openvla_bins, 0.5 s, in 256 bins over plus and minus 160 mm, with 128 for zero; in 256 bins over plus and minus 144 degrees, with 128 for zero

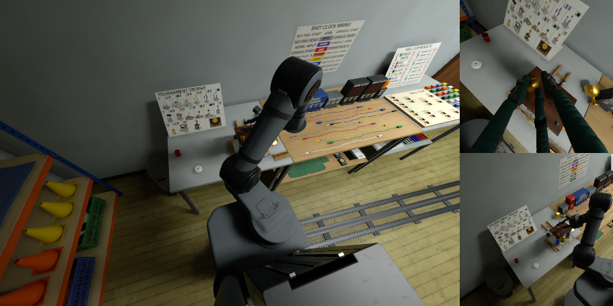R 88 -138 822, -52 -6 85, -2 -100 -8, 32. Base. Head -17 56. Camera 1613, 0 -56 -83

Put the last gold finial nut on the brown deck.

182 126 126 153 120 124 57 128 128 128 128 128
